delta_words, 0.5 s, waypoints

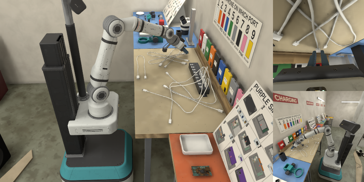R 325 738 1469, 64 71 28, -41 1 91, 15. Base. Camera 772, -1 59 81, 100 1 0

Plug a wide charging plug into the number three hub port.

R right 3 up 1 near 6 tipaway 0 close 15 B500500500
